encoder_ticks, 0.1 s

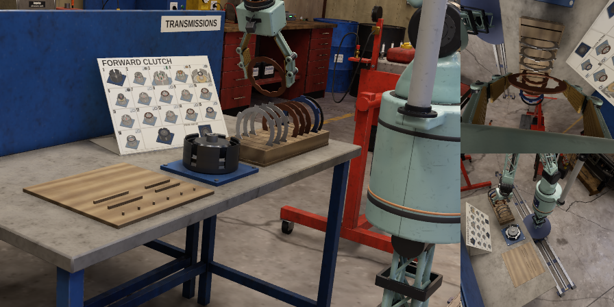R joints -13 28 137 -55 30 -26, 535 -23 236, 3 -41 -91, 100 2 2, 137. Torso joints 241. Camera -522 1673 535, 55 -79 -27, -81 -59 8
1898,2372,3610,1426,2387,1748,137,241

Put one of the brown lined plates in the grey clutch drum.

1818,2402,3590,1418,2469,1823,128,241
